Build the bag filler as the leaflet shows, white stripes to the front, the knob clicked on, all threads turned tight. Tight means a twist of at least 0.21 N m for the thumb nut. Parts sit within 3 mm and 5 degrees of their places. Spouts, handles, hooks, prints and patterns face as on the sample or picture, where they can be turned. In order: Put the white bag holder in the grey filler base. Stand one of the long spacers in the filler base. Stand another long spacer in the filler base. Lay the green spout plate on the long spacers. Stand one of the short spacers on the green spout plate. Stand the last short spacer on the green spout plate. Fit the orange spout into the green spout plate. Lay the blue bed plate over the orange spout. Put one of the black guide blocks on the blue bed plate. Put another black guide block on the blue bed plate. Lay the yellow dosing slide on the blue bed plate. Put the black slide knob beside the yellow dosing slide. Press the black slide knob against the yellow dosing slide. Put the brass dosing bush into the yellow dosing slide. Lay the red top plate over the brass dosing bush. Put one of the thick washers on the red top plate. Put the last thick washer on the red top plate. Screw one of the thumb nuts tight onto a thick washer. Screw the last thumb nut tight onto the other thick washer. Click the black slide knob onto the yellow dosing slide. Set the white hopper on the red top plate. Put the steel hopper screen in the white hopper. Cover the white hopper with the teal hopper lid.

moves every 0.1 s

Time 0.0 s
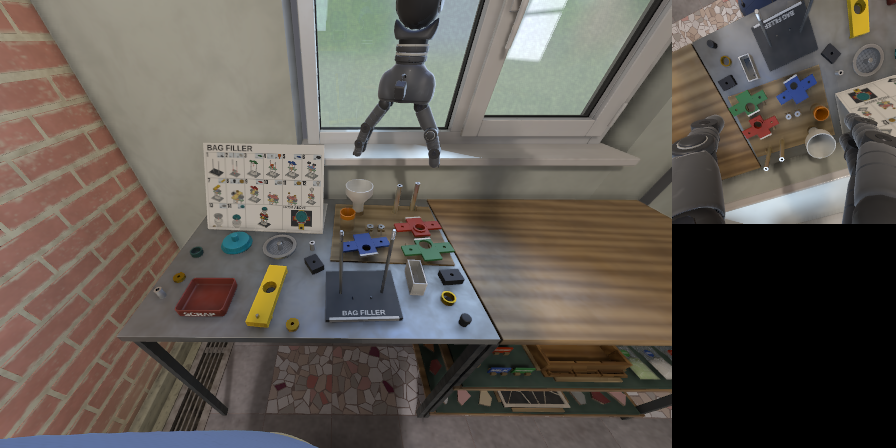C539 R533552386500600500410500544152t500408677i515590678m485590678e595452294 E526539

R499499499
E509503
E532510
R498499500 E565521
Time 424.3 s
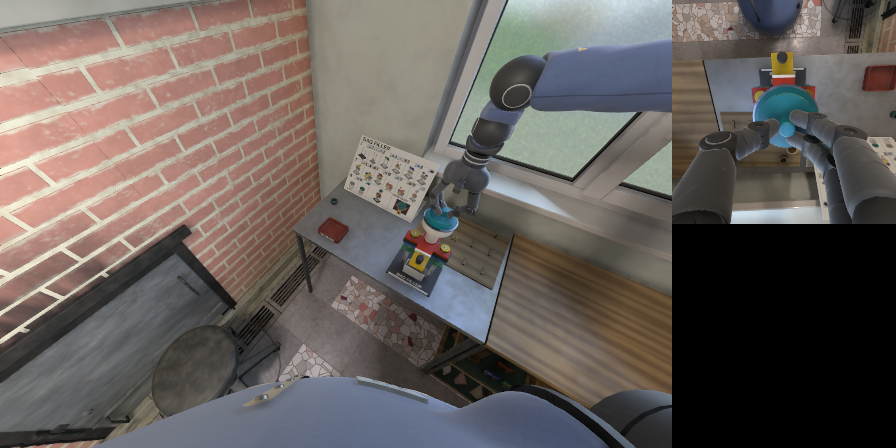C550 R582630374499600501425499566009t500484676i515516678m485514677e665513310 E502550

R499500499
R499501499
R499501498500500499500
hold
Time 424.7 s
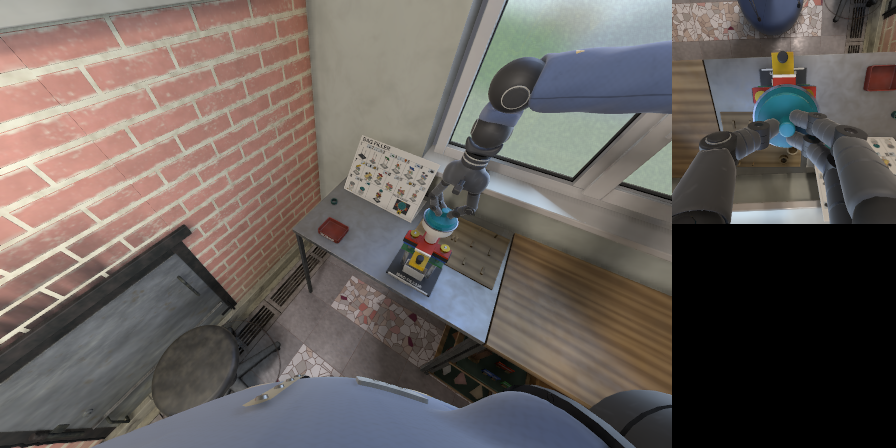C550 R582631373499600501425499566009t500484676i515516678m485514677e665514311 E502550

hold
R499498499
Rt500508497i500494498m500495498
Rt500503499i500498499m500498499
Rt500499500i500501500m500501500
Rt500498500i500502500m500502500
Rt500497500i500503500m500503500
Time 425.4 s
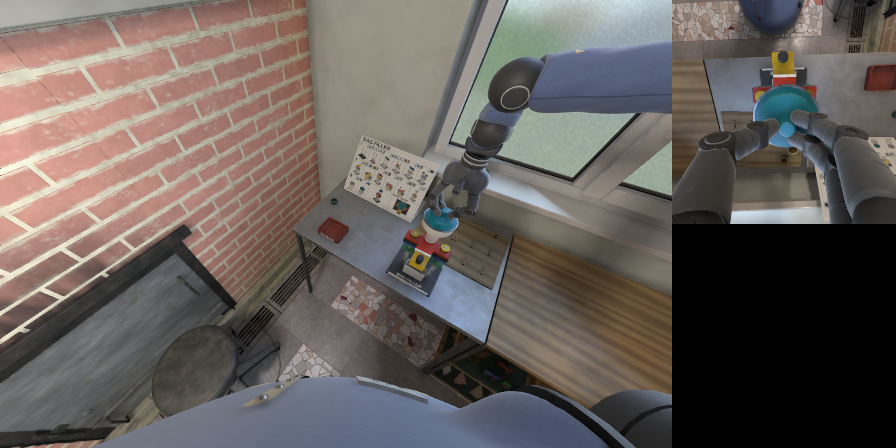C550 R583630374500600501425499566012t500482676i515518678m485515678e665513311 E502550

Rt500497500i500503500m500503500
hold
Ri500501500m500503500
Rt500499500
Rt500498500m500502500
hold
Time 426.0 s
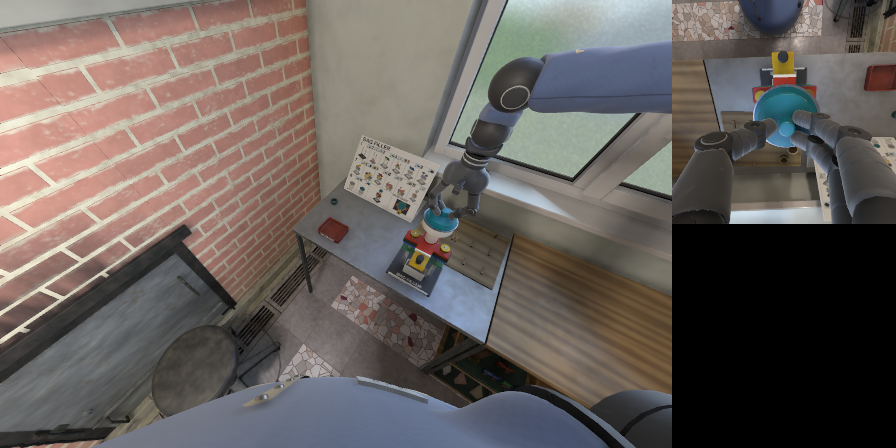C550 R583630374500600501425499566019t500479676i515521678m485520678e665513311 E502550

Rm500501500
hold
R499498499
R499492499
R498484499e501493495
R498473498e501488492
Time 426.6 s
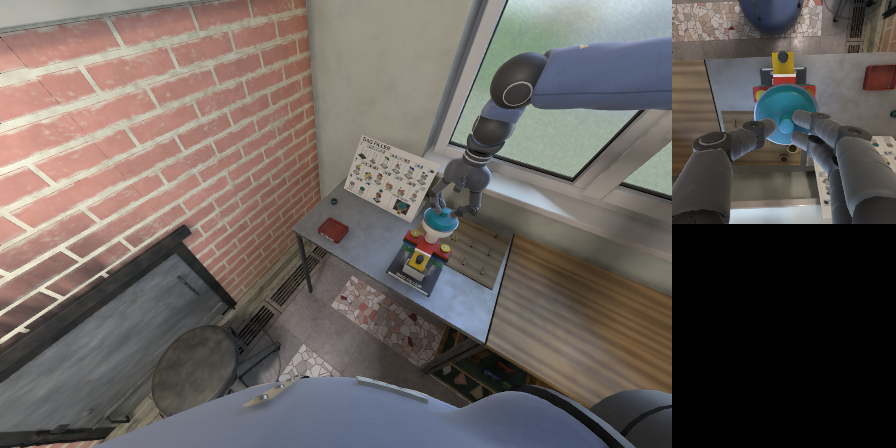C550 R583628374499600501425499566021t500478676i515521678m485521678e664512310 E502550

R498465498e501484490
R499461499e498473488
R499462499e495470489
R498470500e497480492
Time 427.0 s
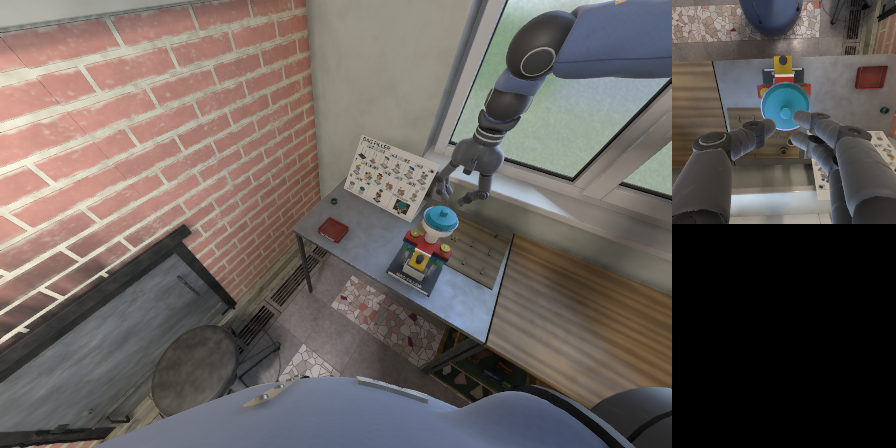C550 R583613373499600501425499566021t500478676i515521678m485521678e663501306 E502550

R498480499e500492495
R499490499
hold
R499499499
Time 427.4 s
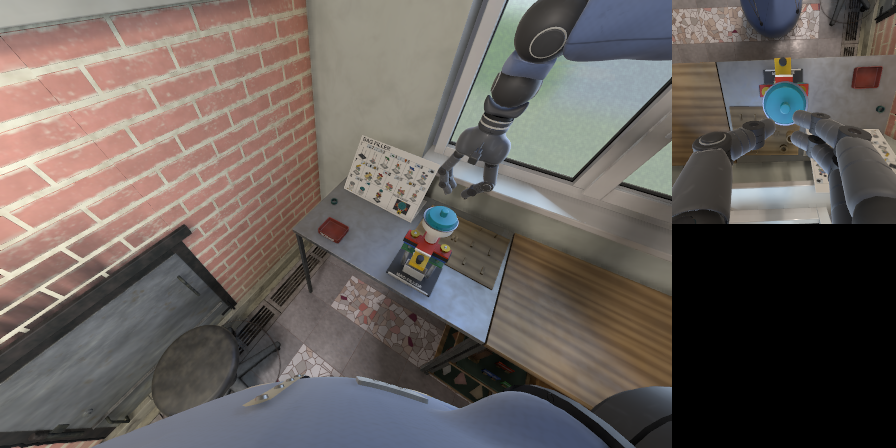C550 R583608374499600501425499566021t500478676i515521678m485521678e663498305 E502550

hold
hold
hold
hold
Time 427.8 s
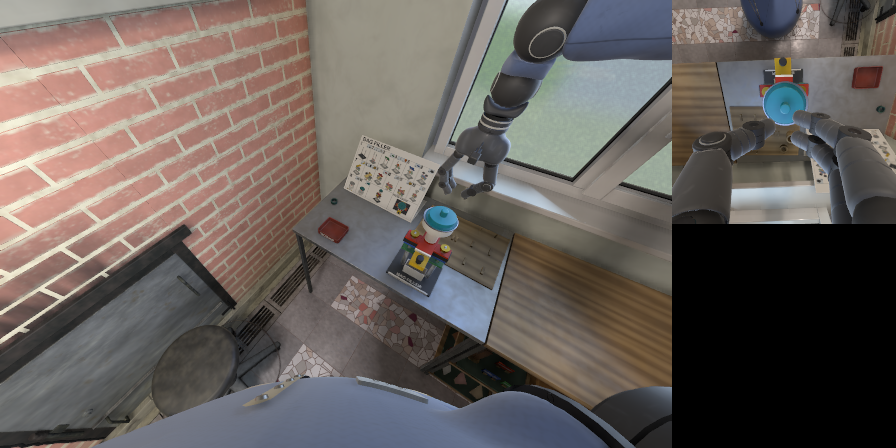C550 R583608374500600501425499566021t500478676i515521678m485521678e663498305 E502550

hold
hold
hold
hold
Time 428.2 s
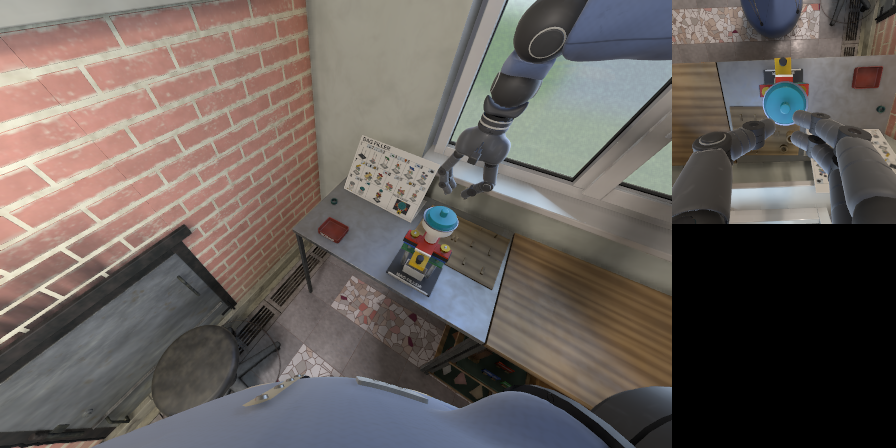C550 R583608374500600501425499566021t500478676i515521678m485521678e663498305 E502550

hold
hold
hold
hold
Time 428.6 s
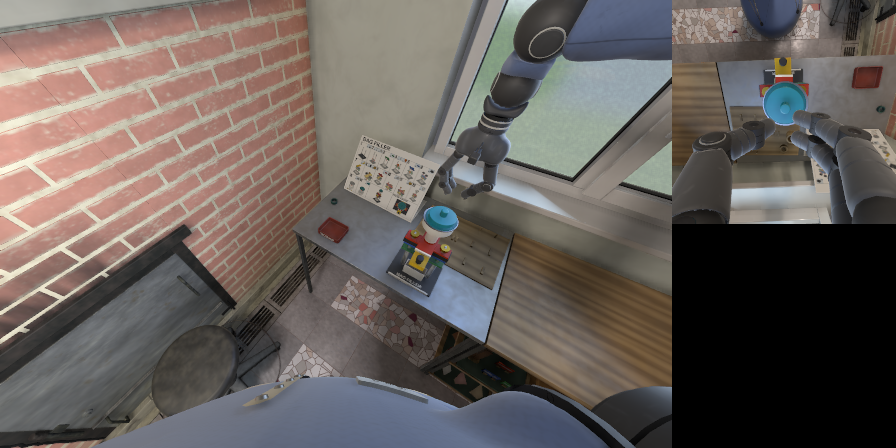C550 R583608374500600501425499566021t500478676i515521678m485521678e663498305 E502550

done
